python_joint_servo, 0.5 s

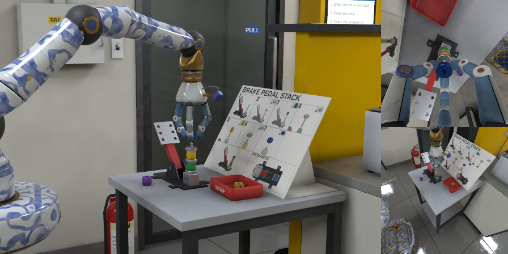R joints -18 43 1 62 0 75 -168, 607 190 993, 0 1 -100, -99 -13 0, 26, tips 0 -21 146, 18 10 146, -18 10 146. Torso joints 512. Camera 171 -1291 1271, 28 95 -16, 96 -28 0
arm.servo_j([-0.320, 0.751, 0.017, 1.082, -0.003, 1.306, -2.939])
arm.gripper.move(0.026)
arm.move_thumb(0.000, -0.021, 0.146)
arm.move_index(0.018, 0.010, 0.146)
arm.move_middle(-0.018, 0.010, 0.146)
torso.move(0.512)

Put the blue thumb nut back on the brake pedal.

arm.servo_j([-0.319, 0.759, 0.020, 1.109, -0.005, 1.269, -2.937])
arm.gripper.move(0.010)
arm.move_thumb(0.000, -0.006, 0.139)
arm.move_index(-0.001, -0.002, 0.135)
arm.move_middle(0.001, -0.001, 0.136)
